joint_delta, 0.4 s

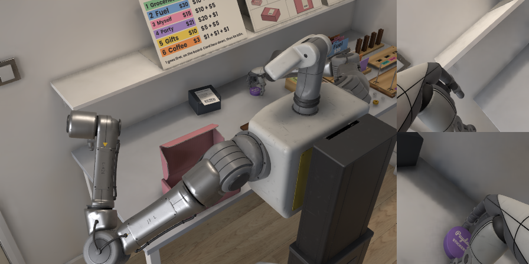R joints 46 61 -64 74 60 -34 30, 746 -475 16, 2 0 -100, 100 8 2, 34, tips 13 14 134, 16 82 135, 7 47 74, -11 44 66. L joints 13 57 14 130 61 -84 19, 560 423 297, 22 -6 -97, -94 25 -23, 34, tips 13 -16 134, 16 -85 135, 7 -47 80, -11 -43 71. Torso joints 703. Base. Camera -537 744 1198, 64 -44 -63, -58 -81 -3

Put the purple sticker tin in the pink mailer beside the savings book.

R485522513539457513542485t501519498i502483497m500500495r500502495 L499500502502501500500501t499500500i500500500m500501500r500500500
